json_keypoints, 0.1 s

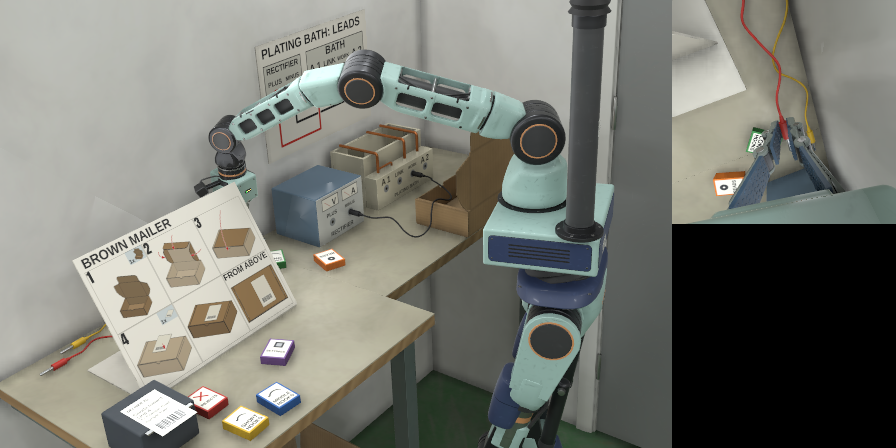R 706 60 75, 8 -12 -99, 92 -37 12, 12. Base. Camera -263 1684 993, 37 -82 -43, -93 -37 -8
{"arm": {"points": [696.5, 75.1, 193.5, 691.3, 66.2, 72.8, 721.1, 54.3, 76.8]}, "base": [0.0, 0.0, 0.000]}

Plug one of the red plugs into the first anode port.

{"arm": {"points": [668.9, 77.7, 237.8, 669.2, 68.9, 117.6, 688.2, 61.7, 120.0]}, "base": [0.2, -0.1, 0.000]}
